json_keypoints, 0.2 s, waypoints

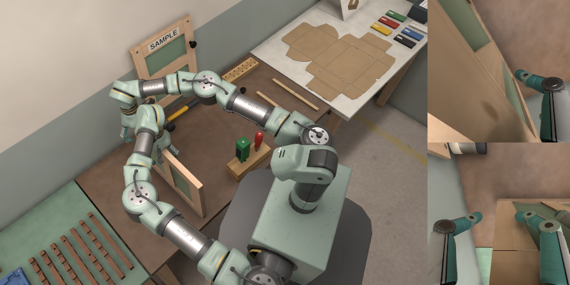R 651 -151 200, 1 1 -100, -62 78 0, 66, tips 0 -41 147, 35 20 147, -36 21 147. L 519 -102 199, 1 0 -100, 37 93 0, 65, tips 0 41 146, 35 -20 146, -35 -21 147. Base. Camera 60 353 1233, 25 -48 -84, -91 -42 -3
{"right": {"points": [650.2, -151.6, 319.5, 678.2, -184.4, 199.6, 624.8, -117.0, 199.5], "thumb": [0.0, -41.1, 146.6], "index": [35.3, 20.2, 146.6], "middle": [-35.6, 20.7, 147.0]}, "left": {"points": [517.6, -101.3, 319.3, 534.8, -61.9, 199.4, 503.5, -141.3, 199.2], "thumb": [0.0, 40.9, 146.4], "index": [34.8, -20.3, 146.5], "middle": [-35.1, -20.6, 146.7]}, "base": [0.0, 0.0, 0.000]}

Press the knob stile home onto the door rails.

{"right": {"points": [655.6, -151.9, 315.8, 682.8, -185.2, 195.9, 629.3, -117.9, 195.8], "thumb": [0.0, -41.2, 146.9], "index": [35.0, 19.8, 146.4], "middle": [-35.8, 20.9, 147.0]}, "left": {"points": [523.0, -101.5, 316.3, 539.4, -62.6, 196.2, 508.0, -142.2, 196.5], "thumb": [0.0, 41.0, 146.3], "index": [35.2, -20.4, 146.5], "middle": [-35.5, -20.7, 146.8]}, "base": [-0.2, 0.0, 0.000]}
